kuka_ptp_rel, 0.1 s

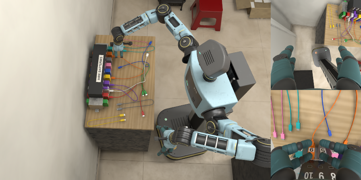R joints 57 81 -70 93 84 -76 -69, 437 -475 898, 4 -1 -100, 17 98 0, 15, tips 19 -15 109, 19 16 109, -19 16 110, -19 -16 110. L joints 23 140 0 139 -35 53 -71, 344 227 1154, 29 -21 -93, -21 -97 15, 112, tips 19 66 131, 19 -66 131, -19 -66 131, -19 66 131. Torso joints 728. Base. Camera 522 477 2435, -8 -39 -92, -97 22 -1

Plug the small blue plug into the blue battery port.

R: PTP_REL {A1 2.17, A2 -2.20, A3 -3.50, A4 -0.52, A5 -0.54, A6 0.85, A7 -0.24}
R: GRIP(15.0)
L: PTP_REL {A1 -0.07, A2 0.01, A3 -0.02, A4 0.03, A5 -0.05, A6 -0.09, A7 0.01}
